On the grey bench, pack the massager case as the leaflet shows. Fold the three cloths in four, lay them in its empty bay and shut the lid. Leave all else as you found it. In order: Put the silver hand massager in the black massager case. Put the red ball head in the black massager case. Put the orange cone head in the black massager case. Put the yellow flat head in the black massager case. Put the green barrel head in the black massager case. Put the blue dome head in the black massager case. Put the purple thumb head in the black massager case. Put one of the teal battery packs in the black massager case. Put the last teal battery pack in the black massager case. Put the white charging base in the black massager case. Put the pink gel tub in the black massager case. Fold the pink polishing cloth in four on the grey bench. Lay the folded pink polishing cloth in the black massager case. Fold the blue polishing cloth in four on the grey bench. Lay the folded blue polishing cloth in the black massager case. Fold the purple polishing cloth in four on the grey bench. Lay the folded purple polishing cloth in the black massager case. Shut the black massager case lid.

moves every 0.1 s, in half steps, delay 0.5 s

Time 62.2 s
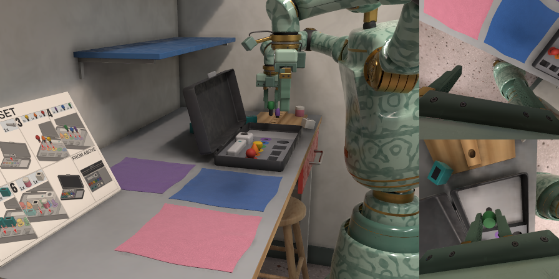C516 R556586667500600501595500469027e593525725 L542551510500600501510499599110e606485476

R473522407
R474526409
R473538416
R475546424
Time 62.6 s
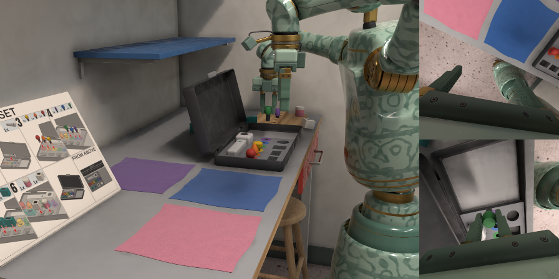C516 R550587645500600501595500469027e573525710 L542551510500600501510499599110e606485476

R485532454
hold
hold
hold
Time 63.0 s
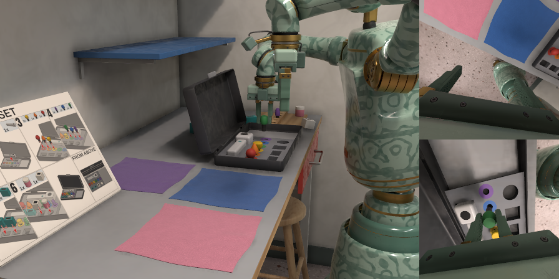C516 R545593625501600500595500469027e559529693 L542551510500600501510499599110e606485476

R500504500
R500508500
R500512502
R500512500
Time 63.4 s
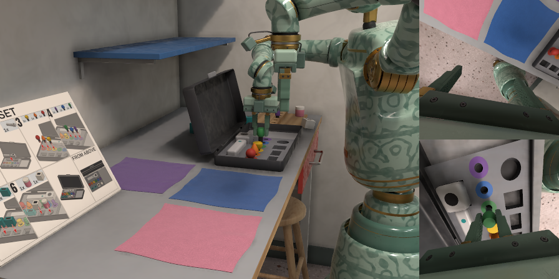C516 R542598617501600500595500469027e557532687 L542551510500600501510499599110e606485476

R500512500
R502514500
R502514502
R500514500
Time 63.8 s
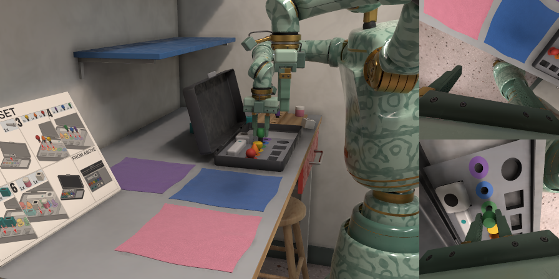C516 R542599617500600500595500469027e557533688 L542551510500600501510499599110e606485476

R500514500
R502514500
R502508500
R500502500
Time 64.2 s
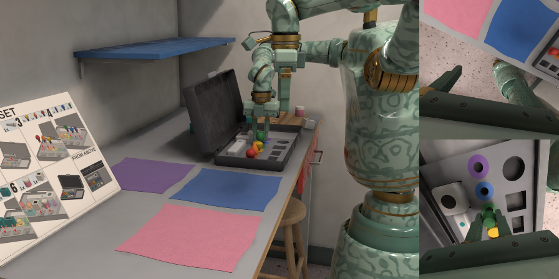C516 R542603617500600500595500469027e556534687 L542551510500600501510499599110e606485476

hold
hold
R502500500500500500511
R502498500
